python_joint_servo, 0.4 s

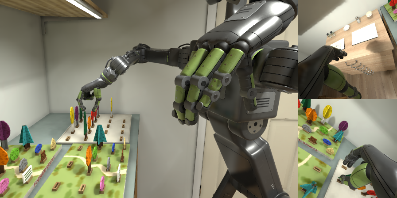R joints 96 72 -104 129 42 -74 85, 461 -312 1022, 12 -4 -99, 94 -32 13, 26, tips 15 26 124, 23 67 125, 7 68 125, -10 40 66, -22 40 59. L joints 106 89 -68 126 -89 91 -143, 358 360 1204, 0 0 -100, -100 0 0, 96, tips 15 12 123, 21 -106 124, 4 -106 125, -13 -107 122, -28 -104 102. Torso joints 475. Base. Camera 553 587 1282, -36 -90 -24, -93 37 2
right.servo_j([1.684, 1.264, -1.813, 2.245, 0.736, -1.296, 1.476])
right.gripper.move(0.026)
right.move_thumb(0.015, 0.026, 0.124)
right.move_index(0.023, 0.067, 0.125)
right.move_middle(0.007, 0.068, 0.125)
right.move_ring(-0.010, 0.040, 0.066)
right.move_little(-0.022, 0.040, 0.059)
left.servo_j([1.849, 1.553, -1.180, 2.206, -1.562, 1.595, -2.490])
left.gripper.move(0.096)
left.move_thumb(0.015, 0.012, 0.123)
left.move_index(0.021, -0.106, 0.124)
left.move_middle(0.004, -0.106, 0.125)
left.move_ring(-0.013, -0.107, 0.122)
left.move_little(-0.028, -0.104, 0.102)
torso.move(0.475)
base.move(0.000, 0.000, 0.000)

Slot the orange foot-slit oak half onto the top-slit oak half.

right.servo_j([1.645, 1.538, -1.791, 2.133, 0.786, -1.041, 1.175])
right.gripper.move(0.027)
right.move_index(0.023, 0.068, 0.125)
right.move_ring(-0.010, 0.041, 0.065)
right.move_little(-0.021, 0.039, 0.060)
left.servo_j([1.849, 1.551, -1.180, 2.204, -1.563, 1.595, -2.490])
